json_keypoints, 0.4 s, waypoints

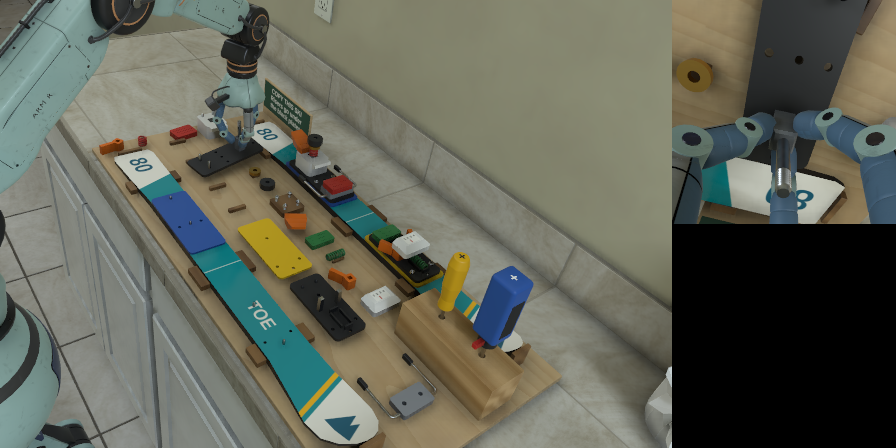R 548 233 62, 1 0 -100, 14 99 0, 14, tips 0 -15 146, 14 8 146, -12 7 146. Base. Camera -33 -741 750, 53 58 -62, 80 -59 13
{"arm": {"points": [547.3, 233.0, 182.4, 545.8, 216.1, 62.4, 550.5, 249.6, 62.4], "thumb": [0.0, -14.7, 146.3], "index": [14.3, 7.7, 146.3], "middle": [-11.9, 6.8, 145.7]}, "base": [0.0, 0.0, 0.000]}

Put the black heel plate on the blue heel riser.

{"arm": {"points": [547.5, 233.0, 189.4, 546.7, 222.9, 69.4, 549.5, 242.7, 69.4], "thumb": [0.0, 0.4, 138.3], "index": [-4.9, -3.1, 134.3], "middle": [5.0, -2.4, 135.7]}}
